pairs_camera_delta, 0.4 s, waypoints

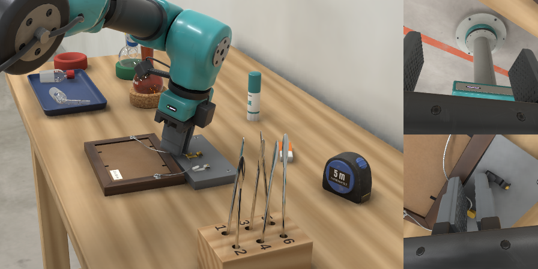R -45 14 1127, -23 84 50, 47 -35 81, 13. L -292 -241 1139, -1 92 40, 66 30 -69, 94. Camera 1349, 1 -92 -40

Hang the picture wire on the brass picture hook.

R: position x=-8 y=-51 z=-37 grip=+40 | L: position x=+0 y=+0 z=+0
